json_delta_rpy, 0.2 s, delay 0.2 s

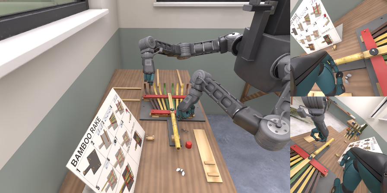R 622 -50 181, 0 0 -100, 9 100 0, 25, tips 16 19 106, 16 75 108, 6 43 74, -10 40 66. L 466 152 69, -21 9 -97, -94 -28 17, 9, tips 18 -30 107, 18 -62 108, 6 -44 65, -10 -42 57. Base. Camera 771 818 650, -11 -84 -54, -99 14 0

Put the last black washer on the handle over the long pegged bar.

{"left": {"position": {"x": 2.0, "y": -55.8, "z": 0.2}, "rotation": {"roll": -1.7, "pitch": -1.9, "yaw": -9.2}, "grip": 0.00}}
